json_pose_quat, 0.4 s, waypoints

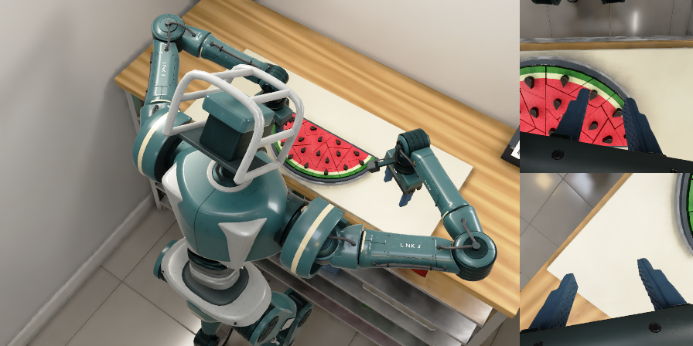R 368 -270 144, 0 1 -100, 53 85 1, 70. L 358 114 115, -1 -1 -100, 24 97 -1, 39. Base. Camera -519 -471 1521, 44 32 -84, 58 -81 0
{"right": {"position": [0.368, -0.270, 0.144], "rotation": [0.001, -0.276, -0.961, -0.004], "gripper": 0.070}, "left": {"position": [0.358, 0.114, 0.115], "rotation": [0.003, -0.119, -0.993, 0.005], "gripper": 0.039}, "base": [0.000, 0.000, 0.000]}

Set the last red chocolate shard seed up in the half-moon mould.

{"left": {"position": [0.364, 0.224, 0.141], "rotation": [0.004, -0.120, -0.993, 0.004], "gripper": 0.070}}
